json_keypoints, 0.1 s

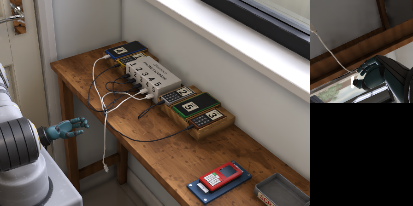R 336 200 777, 46 -80 38, 86 52 5, 20, tips 13 23 104, 18 56 105, 4 56 105. Base. Camera -150 -768 1689, 50 63 -60, 80 -59 5
{"arm": {"points": [280.2, 296.0, 731.9, 318.2, 189.1, 775.9, 352.9, 210.0, 778.2], "thumb": [12.5, 22.6, 104.4], "index": [18.0, 55.7, 105.1], "middle": [3.7, 55.7, 105.1]}, "base": [0.0, 0.0, 0.000]}

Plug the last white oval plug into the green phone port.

{"arm": {"points": [280.2, 296.6, 699.3, 318.4, 189.8, 743.2, 352.7, 210.5, 745.4], "thumb": [12.7, 22.5, 104.3], "index": [18.0, 55.8, 105.1], "middle": [3.8, 55.7, 105.1]}, "base": [-0.1, -0.1, 0.000]}
